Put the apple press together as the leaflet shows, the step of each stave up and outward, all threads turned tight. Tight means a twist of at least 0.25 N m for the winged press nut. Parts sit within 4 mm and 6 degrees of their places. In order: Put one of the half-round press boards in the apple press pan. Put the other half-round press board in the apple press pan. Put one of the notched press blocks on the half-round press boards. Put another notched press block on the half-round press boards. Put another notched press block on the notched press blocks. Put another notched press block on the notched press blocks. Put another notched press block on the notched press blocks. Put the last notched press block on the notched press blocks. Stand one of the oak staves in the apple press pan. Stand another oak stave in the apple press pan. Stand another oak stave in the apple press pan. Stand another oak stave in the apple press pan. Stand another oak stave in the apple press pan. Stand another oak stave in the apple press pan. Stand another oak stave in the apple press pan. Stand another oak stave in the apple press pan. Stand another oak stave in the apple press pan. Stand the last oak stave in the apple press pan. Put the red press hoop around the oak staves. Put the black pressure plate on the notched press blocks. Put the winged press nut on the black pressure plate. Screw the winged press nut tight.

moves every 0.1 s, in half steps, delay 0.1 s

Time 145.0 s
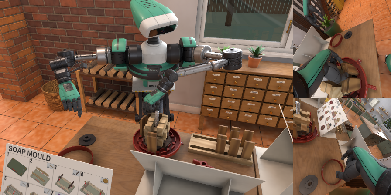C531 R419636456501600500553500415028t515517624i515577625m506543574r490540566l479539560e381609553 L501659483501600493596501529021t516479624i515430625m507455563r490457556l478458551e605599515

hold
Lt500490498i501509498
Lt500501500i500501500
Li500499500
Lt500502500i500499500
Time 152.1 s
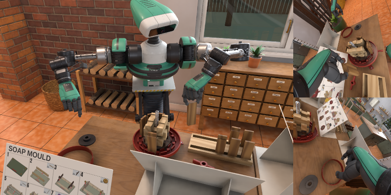C531 R419636456500600500553500415028t515517624i515577625m506543574r490540566l479539560e381609553 L540624456505600492592498539021t515478624i516429625m506456563r489458556l478458551e615591526

L372458488491442496500e419424461
L370468491492442494500e399422461
L366476494492442494500e379426462
L366494500494442495500e363436468
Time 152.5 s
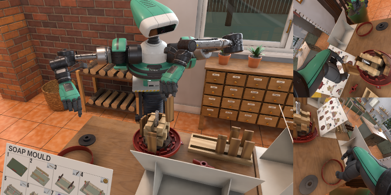C531 R419636456500600500553500415028t515517624i515577625m506543574r490540566l479539560e381609553 L510616454513599491566498575021t515478624i516429625m506456563r489458556l478458551e594576518

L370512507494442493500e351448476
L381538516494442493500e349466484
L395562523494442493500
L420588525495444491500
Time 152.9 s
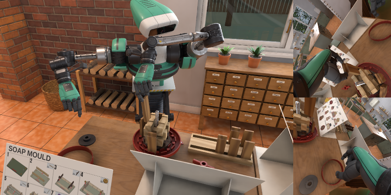C531 R418636456500600500553500415028t515517624i515577625m506543574r490540566l479539560e381609553 L486623457520598495530498595021t515478624i516429625m506456563r489458556l478458551e564569514

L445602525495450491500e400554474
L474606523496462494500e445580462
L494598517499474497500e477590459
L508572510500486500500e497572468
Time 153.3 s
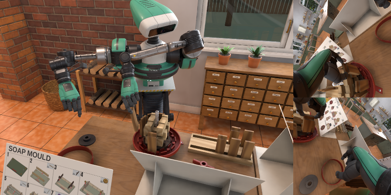C531 R418636456501600500553500415028t515517624i515577625m506543574r490540566l479539560e381609553 L479641462525597500504499600021t515478624i516429625m506456563r489458556l478458551e550582507

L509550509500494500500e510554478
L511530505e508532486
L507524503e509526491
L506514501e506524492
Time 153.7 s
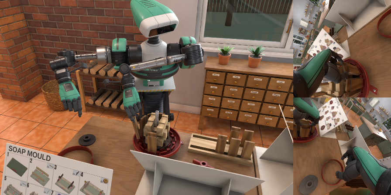C531 R419636456501600500553500415028t515517624i515577625m506543574r490540566l479539560e381610553 L480651463525597501499499600021t515478624i516429625m506456563r489458556l478458551e552591504

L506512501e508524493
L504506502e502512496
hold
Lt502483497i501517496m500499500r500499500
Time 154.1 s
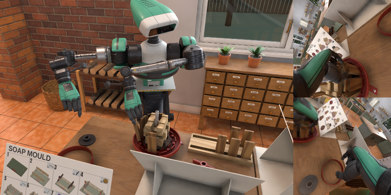C531 R419636456500600500553500415028t515517624i515577625m506543574r490540566l479539560e381609553 L481653463525597501499499600021t515478624i516429625m506456563r489458556l478458551e553594503

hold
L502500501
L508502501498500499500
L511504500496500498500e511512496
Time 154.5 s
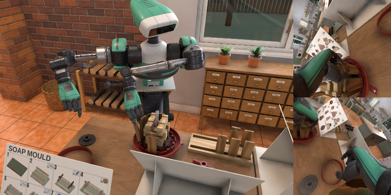C531 R419636456501600500553500415028t515517624i515577625m506543574r490540566l479539560e381609553 L481653463525597501499499600021t516478625i515429625m506455563r490457556l478458551e554594503

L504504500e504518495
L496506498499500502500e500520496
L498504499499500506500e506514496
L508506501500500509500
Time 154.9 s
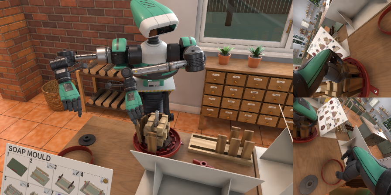C531 R419636456501600500553500415028t515517624i515577625m506543574r490540566l479539560e381609553 L482654463524597499499501600022t516478625i515429625m506455563r490457556l478458551e555597502

L522510501500500513500
L527514499501500516500
L525520498501500516500
L516518499501500512500
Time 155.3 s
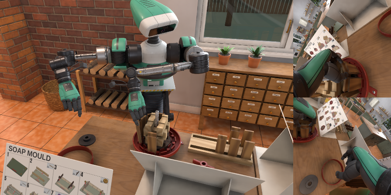C531 R419636457501600500553500415028t515517624i515577625m506543574r490540566l479539560e381609553 L485656463515599499499501600022t516478625i514429625m506455563r490457556l478458551e564599501

L508512501501500507500t500483496
hold
hold
hold
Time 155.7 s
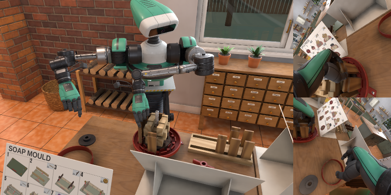C531 R419636456501600500553500415028t515517624i515577625m506543574r490540566l479539560e381609553 L486658463511599499499501600021t515478624i514429625m506455563r490457556l478458551e566600501

L498494499
L496484500501500498500
L487480500500500489500
L478482501501500483500
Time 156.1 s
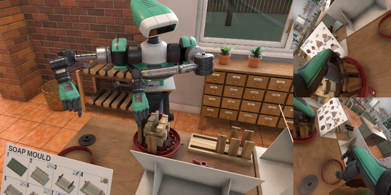C531 R419636456500600500553500415028t515517624i515577625m506543574r490540566l479539560e381609553 L486655463513599500499500600020t515478624i515430625m506455563r490457556l478458551e564599501

L471486502502500481500
L473490501501500483500
L486494502501500487500
hold
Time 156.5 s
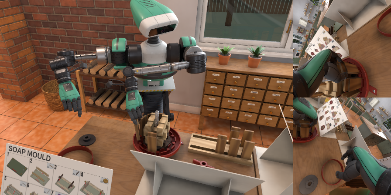C531 R418636456501600500553500415028t515517624i515577625m506543574r490540566l479539560e381609553 L481653463524597501499499600020t515478624i515430625m506455563r490457556l478458551e554598502

hold
hold
L501504498501502498500e499514497
L503510499501502494500e497522497
